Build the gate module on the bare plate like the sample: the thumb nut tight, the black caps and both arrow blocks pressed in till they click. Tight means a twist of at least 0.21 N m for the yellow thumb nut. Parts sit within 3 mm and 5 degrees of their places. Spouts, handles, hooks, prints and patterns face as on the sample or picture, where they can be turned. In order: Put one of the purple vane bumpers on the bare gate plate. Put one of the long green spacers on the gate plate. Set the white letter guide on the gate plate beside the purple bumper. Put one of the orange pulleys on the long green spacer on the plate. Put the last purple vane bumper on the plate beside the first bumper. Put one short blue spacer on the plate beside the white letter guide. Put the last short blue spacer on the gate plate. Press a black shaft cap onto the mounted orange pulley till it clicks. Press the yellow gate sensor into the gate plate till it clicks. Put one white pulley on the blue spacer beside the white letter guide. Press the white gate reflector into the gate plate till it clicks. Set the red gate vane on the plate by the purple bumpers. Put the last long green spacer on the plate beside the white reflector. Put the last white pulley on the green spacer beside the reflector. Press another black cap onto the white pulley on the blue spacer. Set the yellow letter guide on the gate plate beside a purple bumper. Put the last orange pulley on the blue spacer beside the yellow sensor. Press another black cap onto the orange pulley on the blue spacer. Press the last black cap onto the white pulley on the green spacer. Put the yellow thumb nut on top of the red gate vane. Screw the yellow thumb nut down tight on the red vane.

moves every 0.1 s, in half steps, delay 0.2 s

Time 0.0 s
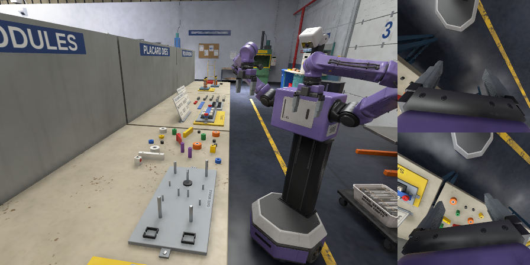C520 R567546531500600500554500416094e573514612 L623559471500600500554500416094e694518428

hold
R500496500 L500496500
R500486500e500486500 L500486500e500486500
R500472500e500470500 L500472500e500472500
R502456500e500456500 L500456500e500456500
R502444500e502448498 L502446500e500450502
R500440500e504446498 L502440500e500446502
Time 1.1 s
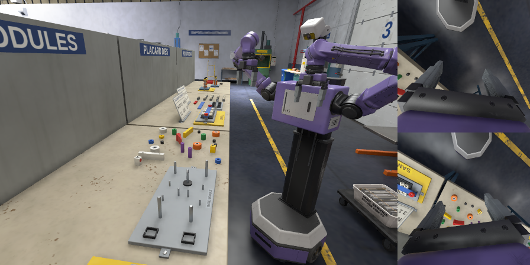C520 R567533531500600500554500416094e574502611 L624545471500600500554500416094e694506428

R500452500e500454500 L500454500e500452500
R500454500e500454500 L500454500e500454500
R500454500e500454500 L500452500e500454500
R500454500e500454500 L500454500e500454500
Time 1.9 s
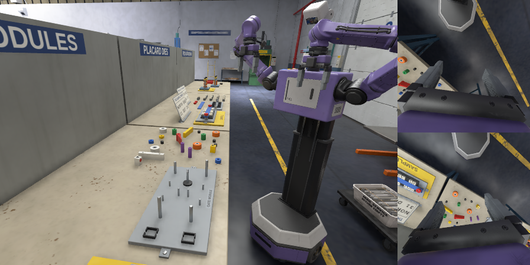C520 R567516531500600500554500416094e574485611 L623528471500600500554500416094e694488428

R500490500e496486502
hold
hold
hold
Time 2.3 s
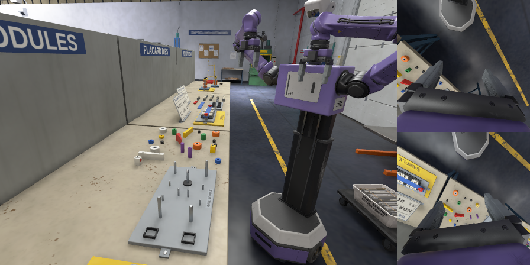C520 R567510531500600500554500416094e573478612 L623523471500600500554500416094e694482427

hold
hold
B504500503
B513500509
B524500517
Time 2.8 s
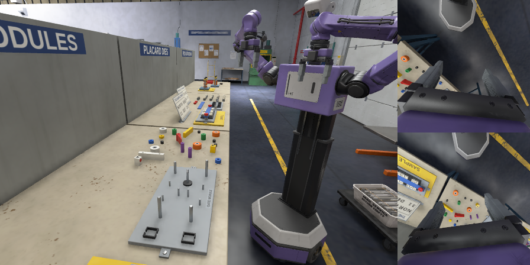C520 R567511531500600500554500416094e573479612 L623523471500600500554500416094e694482428

B535501525
B545501532
R494502492 L496502494 B553502537
B560502542
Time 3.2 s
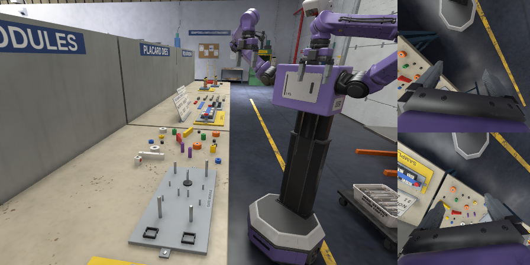C520 R561510523500600499558500418094e563479603 L620523465500600500558500418094e692482424

B565503546
B568503547
B569503548
L500500496 B569503547
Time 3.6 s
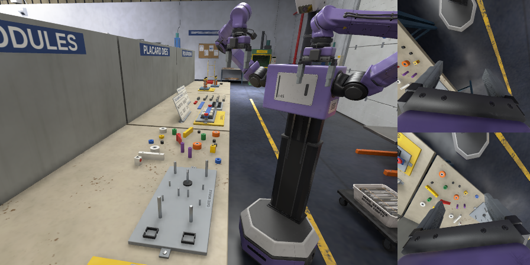C520 R544510494500600500567500426094e537479574 L610523444500600500567500426094e687482413

B567503546
B562503543
B556502539
B549502533
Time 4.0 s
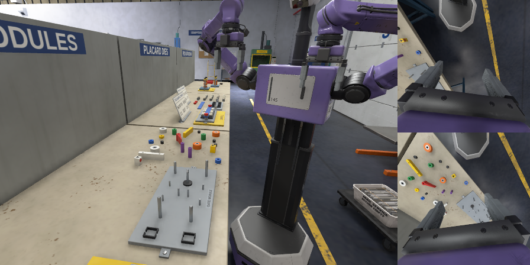C520 R529511459500600500577500436094e512478538 L602523419500600500577500436094e682482399

B540501527
B529501520
L502498506 B518501512
R504496510 B508501505
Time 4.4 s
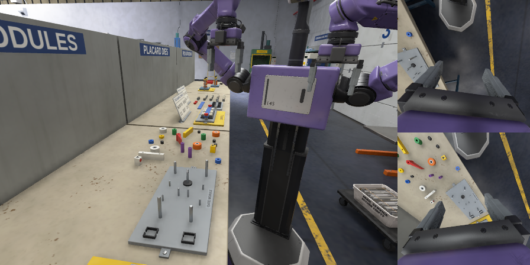C520 R522511432500600500583500444094e496478509 L598523399500600501583500444094e680482388

B503500495
B503500483
B506500470
L494502498 B508500458
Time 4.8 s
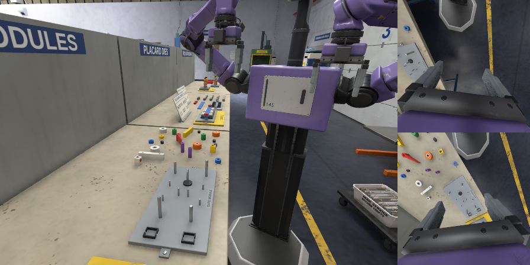C520 R521510427500600500584500446094e493478503 L597523395500600500584500446094e679482385

L492502496 B510500447
R496502500 B512500437
B514500429
B515499424
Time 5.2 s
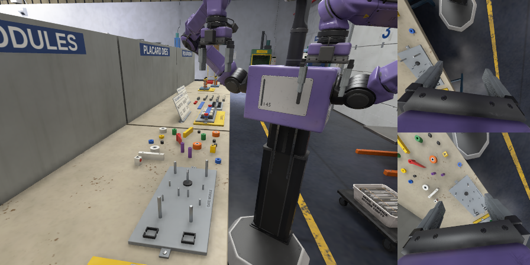C520 R513510435500600500577500437094e494478514 L585523395500600500577500437094e666482376

R498500502 B516499420
L498500500 B516499418
B516499419
B516499422
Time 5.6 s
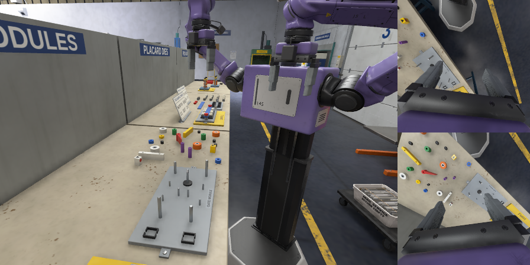C520 R501510452500600500562500422094e499479533 L563523398500600500562500422094e637482361

B515499427
B513499434
B511500443
B509500454
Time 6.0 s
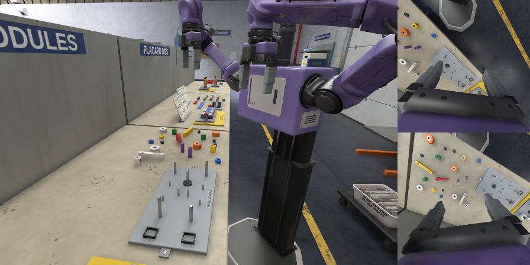C520 R492511472500600500543500410094e509479551 L540523405500600500543500410094e605482353

B507500465
R502498498 B504500478
L502500498
R502498496 L504500496
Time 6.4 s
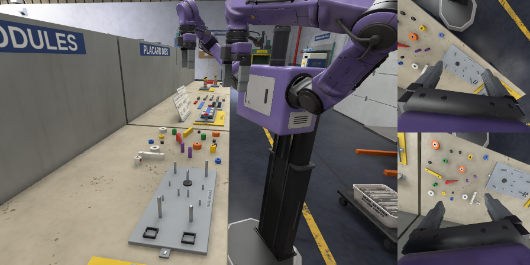C520 R489511486500600500530500405094e517479562 L527523413500600500530500405094e584482352

hold
hold
hold
hold
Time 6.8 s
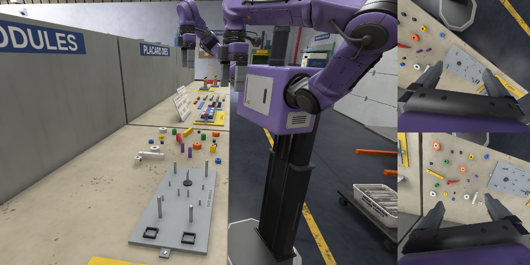C520 R489510487500600500529500404094e518478563 L527523414500600500528500404094e582482352

hold
R502500500
hold
hold
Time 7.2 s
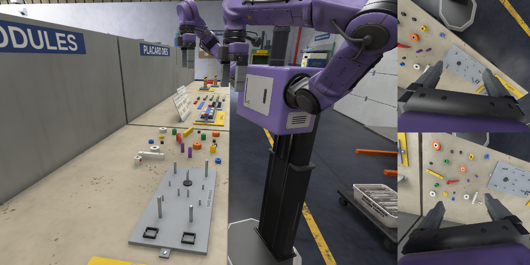C520 R489510487500600500529500404094e518478562 L527523413500600500529500404094e582482352

hold
hold
R496514510500500500460 L494512510500498500460
R492534520500500500460 L488526520500496500460
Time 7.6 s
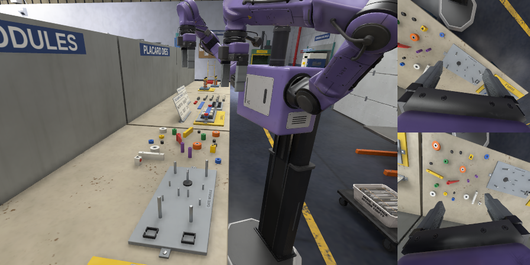C520 R489510487500600500529500404094e518478562 L527523413500600500529500404094e582482352

R484564540500500500474 L476552538500486500461
R476588556 L466570554500476500500
R471608570e493580564 L457588568500462500500
R469618576e497590564 L453598574500454500500
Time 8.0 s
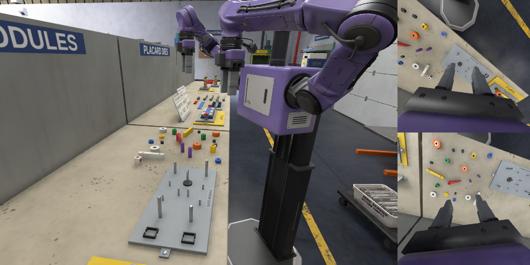C520 R487518491500600500529500404050e517482566 L524529417500600500534500406040e579482353

R469620576500498500500e505594562 L451604576500448500500
R471622576e516590556 L451606576502448502500
R471622576e524588552 L451606578502448502500
R471622576e530582546 L451604578502448502500
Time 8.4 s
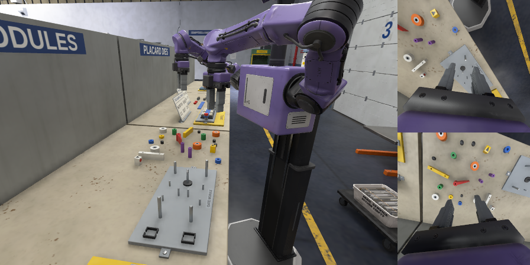C520 R481540505500600499529499404050e517498578 L515547431501600499560499420040e563482360

R469620576e532578538 L451604578502446502500
R469620576e536564532 L449604578502446502500
R469622576e536558528 L449606578502446502500
R469620574 L451604576500448502500
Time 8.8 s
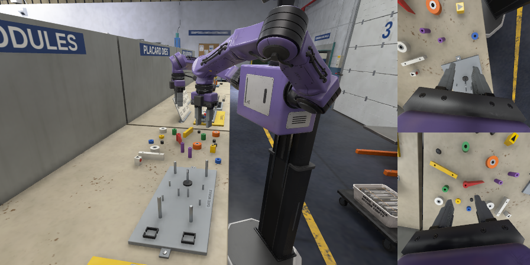C520 R475563519500600500530499404050e521514587 L506567445501600500583499444040e545487372

R471614572502498500500 L455598570500456502500
R473604566 L457588564502466502500
R480580552 L468568550502478502500
R486556534500500502500 L478546534
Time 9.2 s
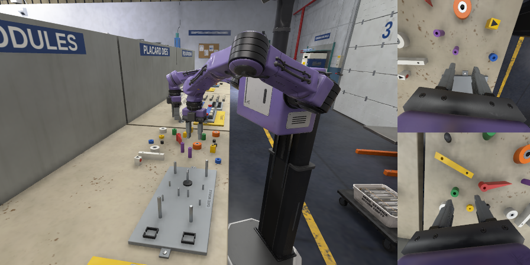C520 R469585533501600500530500405050e527523592 L496586458501600499596499472040e532497387

R492526516 L488522516
hold
hold
L500500500
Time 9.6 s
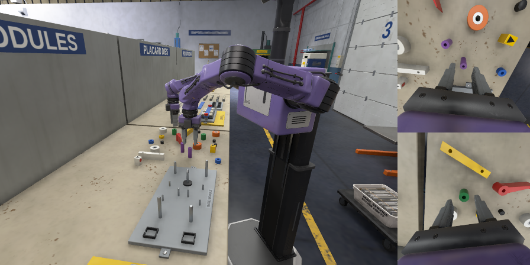C520 R467595539500600500531500405050e529525593 L492594464501600500598499479040e527505395

hold
L500504500
R500500500 L500516500
L500532498
L500550498
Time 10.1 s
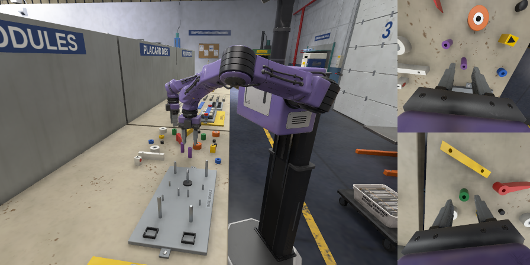C520 R467595539500600500531500405050e529525593 L492594464500600500598500479040e527505395

L500558498
L500550500
L500532500
L500516500
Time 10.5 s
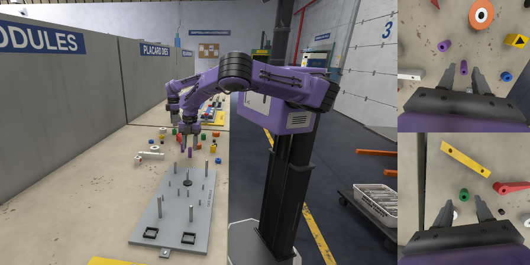C520 R467595539500600500531500405050e529525593 L492602464501600500598499479040e525510396

hold
hold
L500498500500500500460
L500500500
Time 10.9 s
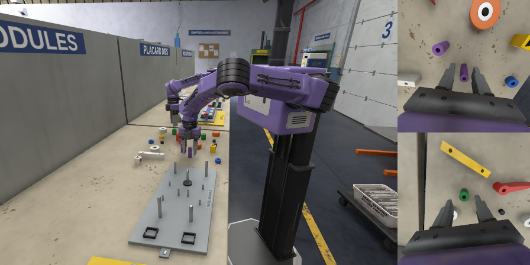C520 R467595539500600500531500405050e529525593 L492606464500600500598500479040e525512397

hold
hold
hold
hold
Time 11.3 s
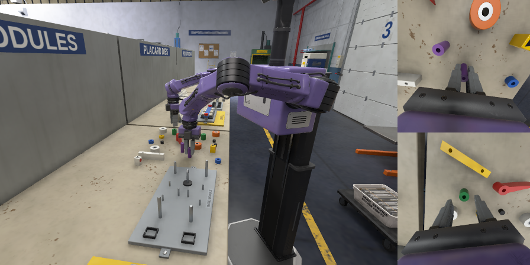C520 R467595539500600500531500405050e529525593 L492606464500600500598500479017e525512397

L502484498
L502466496500498500500
L498436484500494500500
L496416466500486500500
L491414430500468500500
L487428400500452500500
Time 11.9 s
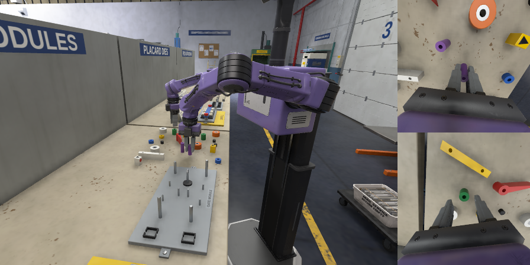C520 R466595539500600500531500405050e529525593 L492601463500600500598500480017e526509395

L483450376500442500500
L483468364500438498500
L483486360500438498500
L483496360498438498500
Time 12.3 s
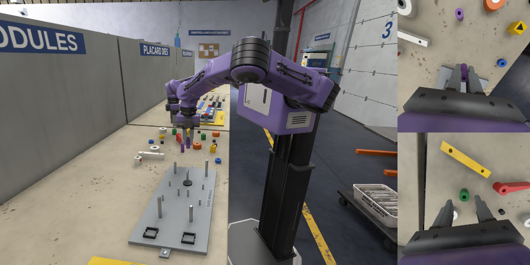C520 R467595539500600500531500405050e529525593 L490587447499600501600500506017e533500381

L483500360498440500500
L481504360498438500500
L481510360498438500500e550504442
L483516364498442500500
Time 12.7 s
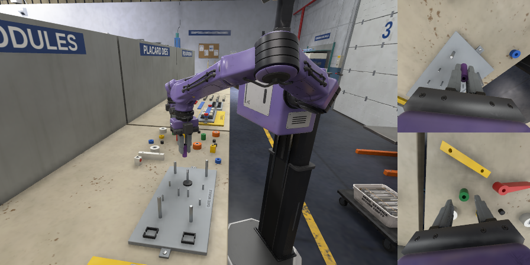C520 R467595539500600500531500405050e529525593 L488585421500600501590500544017e543499365

L485526384500456500500
L489534410500470500500
L492536444
L496532474498494500500
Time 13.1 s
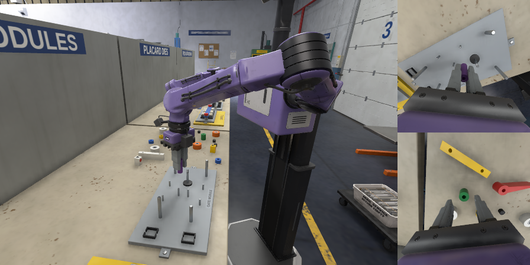C520 R467595539500600500531500405050e529525593 L486588396500600501568500573017e552501355

L500520492
hold
hold
L500500500
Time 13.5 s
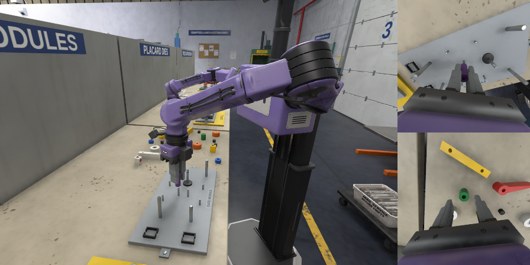C520 R466595539500600500531500405050e529525593 L485594389500600500563500578017e553505353

hold
R500502500
R500516500 L500504502
R500534500 L502510502
R500550498 L502518500
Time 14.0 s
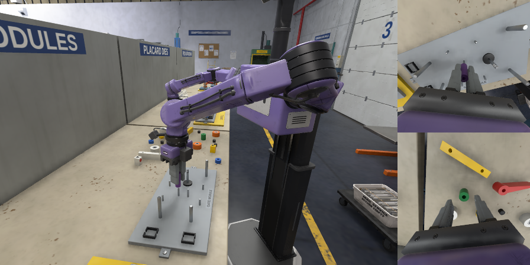C520 R466595539500600500531500405050e529525593 L485594389500600500563500578017e553505353

R500558498 L500524498
R500548498 L500534500
R500532498500500500460 L500542500
R500516500500500500460 L500536500
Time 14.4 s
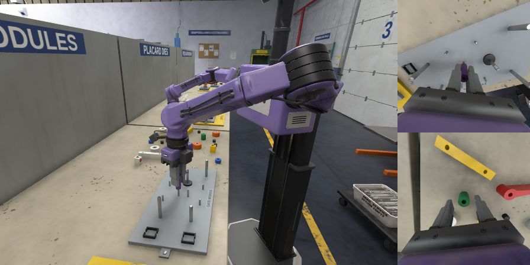C520 R466602539500600500530500405050e527525592 L485596389500600500563500578017e552506353

R500506500500500500460 L500524500
hold
L500504502
hold
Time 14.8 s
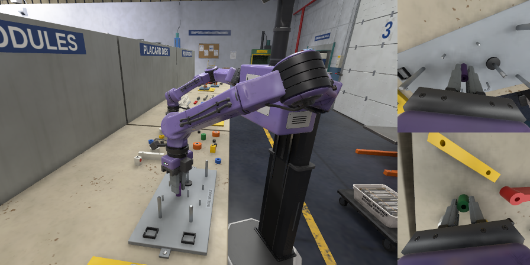C520 R466607538500600500531500405026e525525591 L485603389500600500563500578017e550509354

hold
L500502500
hold
hold
L500502500500500500514
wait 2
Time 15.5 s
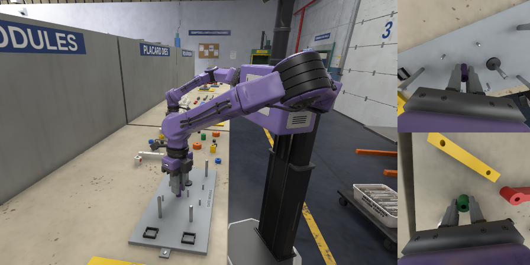C520 R466607538500600500531500405026e525525591 L485603389500600500563500578017e550509354

hold
R502494502 L500490500
R502478502 L500472500
R502450494 L498442498500498500500
R504418484 L498410494500494500500
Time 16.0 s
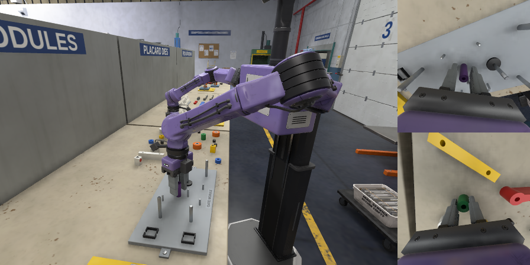C520 R466607538500600500531500405026e526525591 L485603389500600500563500578031e550509354

R512402462 L490392474500478500507
R523400434 L478390444500454500500
R533416404500498500500 L465412414500436500500
R537438382 L457442396500430498500
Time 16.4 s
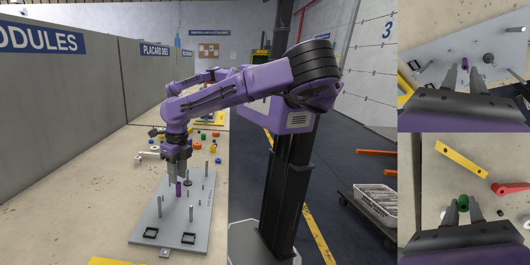C520 R467594536500600500530500405026e528524592 L484589387500600500559500581038e554503353

R541464370e432452453 L459470400500444498500
R543482366500498498500e422450439 L469488424500466500500
R545494364e419452425 L480496454500484500500
R547498366498498500500e421450413 L492498480
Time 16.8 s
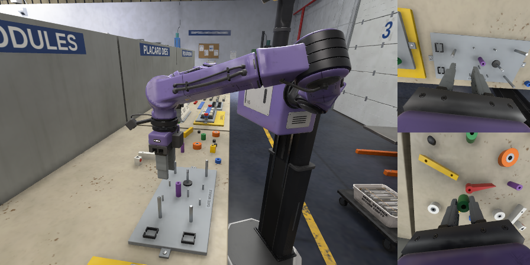C520 R474582516499600501531501405026e519517586 L478576370500600500522500597038e557500352

R547500364498498500500e423454399 L498500494
R547500364e429458389
R545500362498498500500e435466379
R545500362496498500500
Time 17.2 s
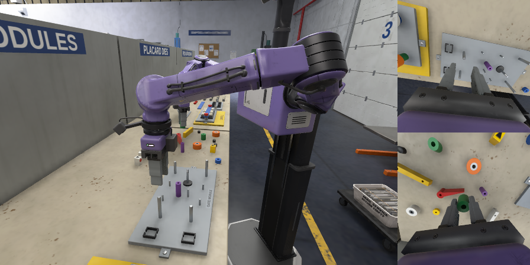C520 R483581492500600501532501405026e504507570 L475576364500600501515499599038e556501353

R545500362
R545500362498498500500e467482364
R545502362498498500500e477492362
R547502362e487500364
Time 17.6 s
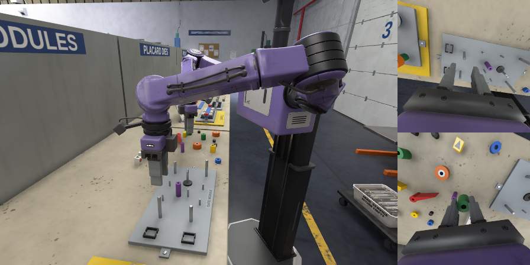C520 R491581470500600501533501406026e494501546 L475576364500600500516500599038e556501353

R545502362498498500500e499504366
R545502362e509510366
R543506372498498500500e517514378
R539508388e521518396
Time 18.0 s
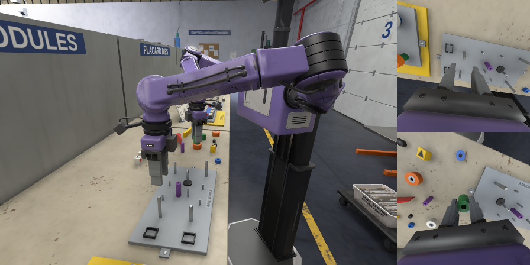C520 R501581442500600501534501406026e492499520 L475576364500600500516500599038e556501353

R529514416
R516518448
R506518476
hold
